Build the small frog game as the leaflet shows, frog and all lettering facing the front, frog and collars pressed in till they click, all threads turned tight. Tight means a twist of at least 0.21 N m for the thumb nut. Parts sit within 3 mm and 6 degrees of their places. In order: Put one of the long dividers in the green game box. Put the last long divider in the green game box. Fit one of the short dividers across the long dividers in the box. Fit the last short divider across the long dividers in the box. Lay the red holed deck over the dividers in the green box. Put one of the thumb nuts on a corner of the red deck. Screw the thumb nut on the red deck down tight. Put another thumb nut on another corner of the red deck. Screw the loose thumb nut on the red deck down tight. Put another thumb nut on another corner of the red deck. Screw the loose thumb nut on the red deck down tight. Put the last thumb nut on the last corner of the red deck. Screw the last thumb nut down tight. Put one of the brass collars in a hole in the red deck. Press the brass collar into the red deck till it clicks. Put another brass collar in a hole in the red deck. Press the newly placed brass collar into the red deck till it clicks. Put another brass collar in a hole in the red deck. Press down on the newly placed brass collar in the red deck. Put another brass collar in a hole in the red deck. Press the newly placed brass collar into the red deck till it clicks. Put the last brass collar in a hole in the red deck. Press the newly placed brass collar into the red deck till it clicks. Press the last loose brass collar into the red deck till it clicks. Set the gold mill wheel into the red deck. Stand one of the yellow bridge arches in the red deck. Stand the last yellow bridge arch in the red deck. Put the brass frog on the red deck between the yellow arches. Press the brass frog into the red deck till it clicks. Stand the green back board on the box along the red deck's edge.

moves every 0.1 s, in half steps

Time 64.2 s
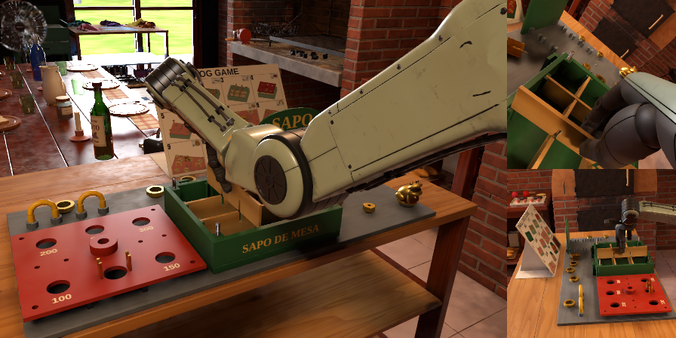C524 R491602462503600501585497553000t519547648i530567650m508566650r487552568e516556372

R496502498
R502502500
hold
hold
hold
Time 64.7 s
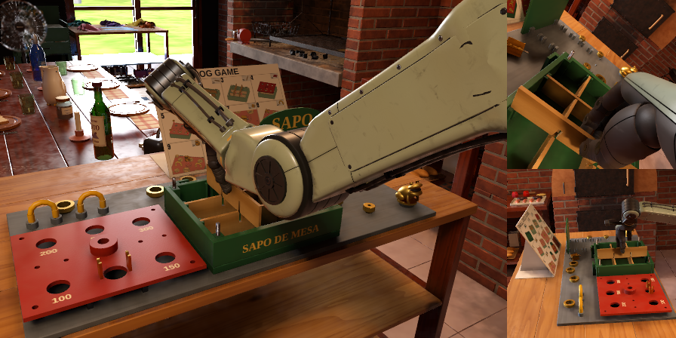C524 R491603462503600501585496553000t519547648i530567650m508566650r487552568e516556372

R502510500
R502520500498502502500
R500524500
R500522502
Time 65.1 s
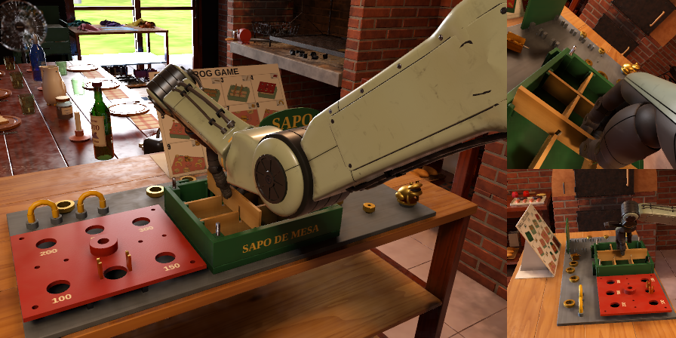C524 R491606462503600500585498552000t519547648i530567650m508567650r487552568e516555373

R500520500
R500516500
hold
R500502500
